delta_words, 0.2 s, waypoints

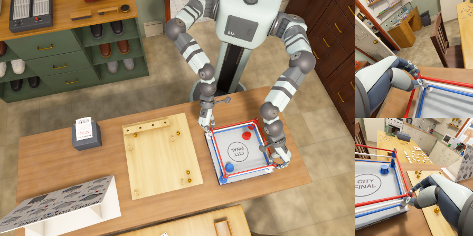R 147 1010 388, 38 89 -23, -53 1 -84, 7, tips 13 26 104, 13 54 105, 5 37 57, -8 35 51. L 412 1009 221, -17 94 -29, -85 1 53, 13, tips 13 -26 104, 20 -51 105, 5 -52 105, -9 -36 49. Base. Camera 1137, -1 92 40, 100 1 0

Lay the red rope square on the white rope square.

R near 1 tipaway 0 close 7t500503499i501497499m500500500r500500500 L left 1 tipaway 0 close 13t500497500i499504499m500502500r500500500 B500500500
